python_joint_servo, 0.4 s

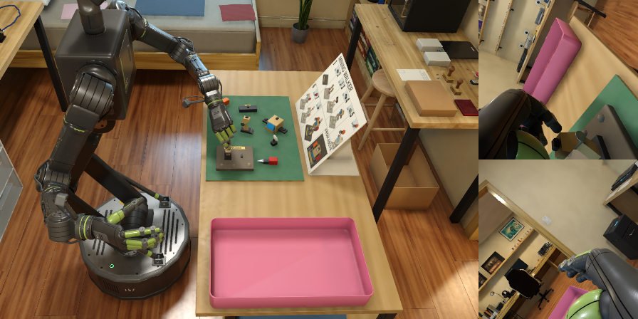R joints -31 11 81 114 115 -57 23, 218 -539 1097, 87 49 4, 49 -87 10, 96, tips 15 -12 123, 21 106 124, 4 106 125, -13 107 122, -28 104 102. L joints 43 28 -69 109 44 -43 -23, 428 -62 893, 43 -20 -88, 0 98 -22, 23, tips 14 -20 124, 15 -74 125, 6 -43 72, -10 -41 61, -22 -39 56. Torso joints 467. Base. Camera 383 -1183 1963, 6 69 -72, 100 -4 4
right.servo_j([-0.535, 0.184, 1.414, 1.996, 2.005, -0.992, 0.404])
right.gripper.move(0.096)
right.move_thumb(0.015, -0.012, 0.123)
right.move_index(0.021, 0.106, 0.124)
right.move_middle(0.004, 0.106, 0.125)
right.move_ring(-0.013, 0.107, 0.122)
right.move_little(-0.028, 0.104, 0.102)
left.servo_j([0.754, 0.484, -1.202, 1.899, 0.767, -0.751, -0.408])
left.gripper.move(0.023)
left.move_thumb(0.014, -0.020, 0.124)
left.move_index(0.015, -0.074, 0.125)
left.move_middle(0.006, -0.043, 0.072)
left.move_ring(-0.010, -0.041, 0.061)
left.move_little(-0.022, -0.039, 0.056)
torso.move(0.467)
base.move(0.000, 0.000, 0.000)

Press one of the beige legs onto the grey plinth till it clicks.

left.servo_j([0.849, 0.429, -1.224, 1.903, 0.788, -0.941, -0.371])
left.move_middle(0.006, -0.043, 0.073)
left.move_ring(-0.010, -0.041, 0.064)
left.move_little(-0.021, -0.039, 0.059)
